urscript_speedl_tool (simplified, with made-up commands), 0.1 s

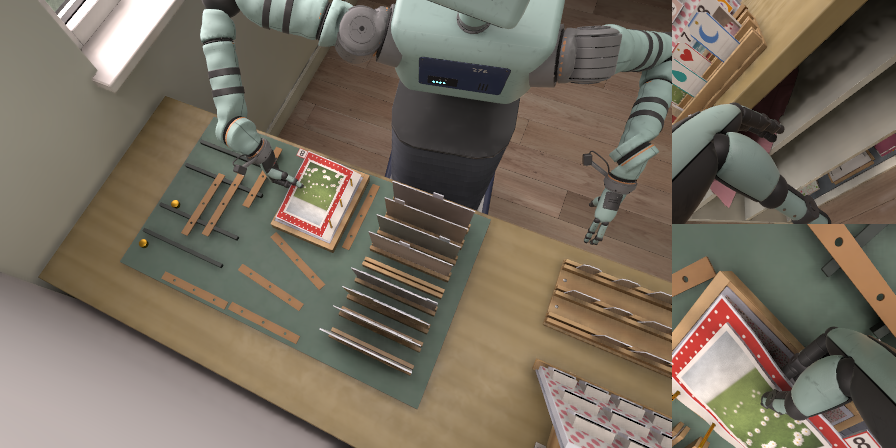R -198 1008 514, 86 29 -42, -26 96 14, 3, tips 13 28 105, 17 44 106, 3 43 105. L 520 1111 430, 0 100 1, 26 -1 96, 81, tips 13 10 103, 18 -89 104, 3 -90 105. Base. Camera 1832, -10 92 37, 99 10 0

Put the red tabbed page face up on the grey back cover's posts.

right: speedl(in_tool([0.001, 0.009, 0.009, -0.67, 0.02, -0.02]), a=5)
right: rq_move(228)
right: set_thumb([0.000, -0.023, 0.000])
right: set_index([0.000, 0.045, 0.008])
right: set_middle([0.000, 0.019, 0.000])
left: speedl(in_tool([0.000, 0.000, 0.000, 0.00, 0.00, 0.00]), a=5)
left: rq_move(0)
left: set_thumb([0.000, 0.000, 0.000])
left: set_index([0.000, 0.000, 0.000])
left: set_middle([0.000, 0.000, 0.000])
set_base([0.000, 0.000, 0.00])
